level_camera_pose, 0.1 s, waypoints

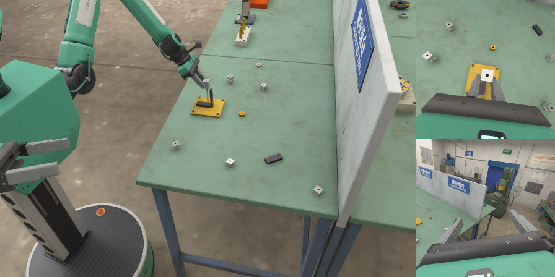R -292 410 400, 96 7 26, 27 -38 -88, 110. L -65 783 1150, 57 81 -15, -25 0 -97, 23. Base. Camera 916, -4 69 72, 100 6 0
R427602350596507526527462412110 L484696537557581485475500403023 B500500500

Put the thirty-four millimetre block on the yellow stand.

L484703538557581485475500403000 B500499500
